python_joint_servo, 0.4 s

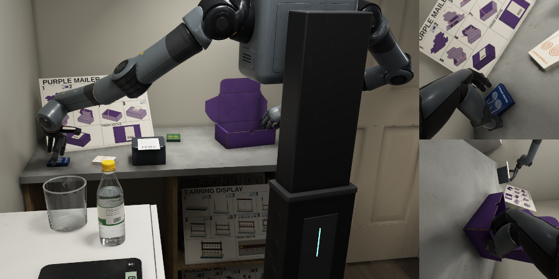R joints 10 57 -46 106 66 -22 -75, 520 -192 909, 61 1 -79, -1 100 0, 4, tips 17 39 122, 25 58 123, 6 60 123, -14 59 122. L joints 15 50 -1 41 84 -38 -67, 506 668 878, 10 19 -98, -98 20 -6, 74, tips 17 -2 123, 28 -92 125, 6 -93 125, -17 -92 121. Torso joints 847. Base. Camera -1048 625 1457, 89 -31 -33, -32 -95 2
right.servo_j([0.172, 0.988, -0.807, 1.843, 1.146, -0.378, -1.314])
right.gripper.move(0.004)
right.move_thumb(0.017, 0.039, 0.122)
right.move_index(0.025, 0.058, 0.123)
right.move_middle(0.006, 0.060, 0.123)
right.move_ring(-0.014, 0.059, 0.122)
left.servo_j([0.265, 0.869, -0.016, 0.718, 1.468, -0.672, -1.173])
left.gripper.move(0.074)
left.move_thumb(0.017, -0.002, 0.123)
left.move_index(0.028, -0.092, 0.125)
left.move_middle(0.006, -0.093, 0.125)
left.move_ring(-0.017, -0.092, 0.121)
torso.move(0.847)
base.move(0.000, 0.000, 0.000)

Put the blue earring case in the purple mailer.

right.servo_j([0.174, 0.984, -0.811, 1.839, 1.143, -0.381, -1.313])
right.gripper.move(0.000)
right.move_thumb(0.022, 0.063, 0.110)
right.move_index(0.024, 0.041, 0.115)
right.move_middle(0.006, 0.056, 0.121)
right.move_ring(-0.015, 0.058, 0.122)
left.servo_j([0.333, 0.845, -0.010, 0.599, 1.492, -0.673, -1.269])
left.gripper.move(0.056)
left.move_thumb(0.017, -0.013, 0.123)
left.move_index(0.027, -0.081, 0.125)
left.move_middle(0.006, -0.085, 0.124)
left.move_ring(-0.016, -0.080, 0.121)
